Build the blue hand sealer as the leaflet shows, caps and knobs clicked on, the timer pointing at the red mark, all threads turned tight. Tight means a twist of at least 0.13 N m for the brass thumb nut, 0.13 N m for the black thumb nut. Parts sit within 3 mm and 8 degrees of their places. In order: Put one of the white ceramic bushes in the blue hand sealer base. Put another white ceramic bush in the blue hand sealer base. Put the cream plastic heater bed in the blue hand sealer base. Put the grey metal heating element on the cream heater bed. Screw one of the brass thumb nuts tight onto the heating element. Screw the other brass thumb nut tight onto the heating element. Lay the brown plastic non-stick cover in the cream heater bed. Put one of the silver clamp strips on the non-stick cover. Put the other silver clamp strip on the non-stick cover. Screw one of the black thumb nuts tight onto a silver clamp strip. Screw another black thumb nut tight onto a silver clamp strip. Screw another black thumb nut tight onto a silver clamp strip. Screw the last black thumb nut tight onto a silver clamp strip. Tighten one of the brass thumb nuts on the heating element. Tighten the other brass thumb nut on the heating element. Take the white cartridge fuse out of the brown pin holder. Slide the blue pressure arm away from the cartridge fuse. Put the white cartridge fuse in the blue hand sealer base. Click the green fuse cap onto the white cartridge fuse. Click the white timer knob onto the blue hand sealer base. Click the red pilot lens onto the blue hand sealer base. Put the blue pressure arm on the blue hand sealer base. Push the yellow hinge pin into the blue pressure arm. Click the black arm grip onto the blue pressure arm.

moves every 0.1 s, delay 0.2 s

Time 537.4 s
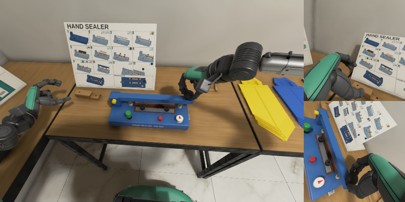C552 R536594333504600503442500582027t514524624i525566625m507566625r490543556l478542551e617528265 L408597340544553572558545432060t515491624i523416625m506416625r490460566l479461559e378554213 E504543

R500498499t503524493
R500497499t502523494i498490497m499488496
R500497500t502515496i498493498m500492497
Rt501513497i499494498m500493497
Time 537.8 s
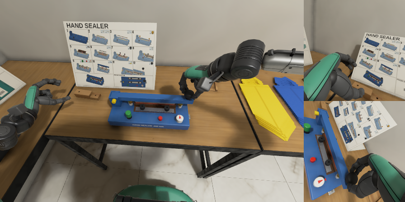C552 R536592332504600502442501582027t514524624i524566625m506566626r490543556l478542551e617527265 L408597339544553572558545432060t515491624i523416625m506416625r490460566l479461559e378553213 E504543

Rt501512497i499495498
Rt501515497i499493498m500492497
Rt501520495i498491498m500490496
Rt501525493i498489497m500488495
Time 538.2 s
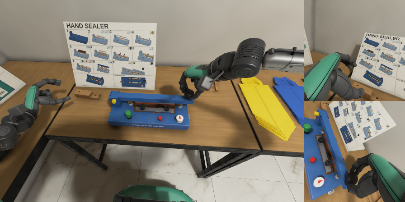C552 R536592332504600502442501582028t514524624i524566625m506567625r490543556l478542551e617527265 L408597339544553572558545432060t515491624i523416625m506416625r490460566l479461559e378553213 E504543

hold
R500501500t502524493
Rt502523493
Rt502522494
